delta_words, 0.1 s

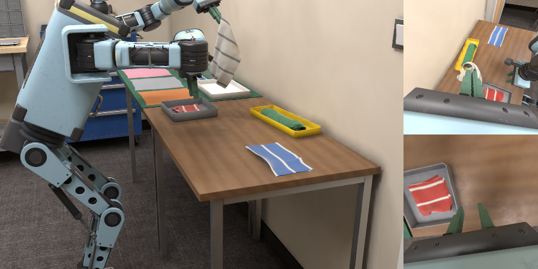R -38 474 1799, 13 99 4, 38 -1 -92, 32. L 72 206 1972, 53 70 -48, -81 25 -53, 2. Base. Camera 1381, 0 34 94, 100 1 0

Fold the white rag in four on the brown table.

R near 1 tipaway 0 L near 1 tipaway 0 close 2 B498475501
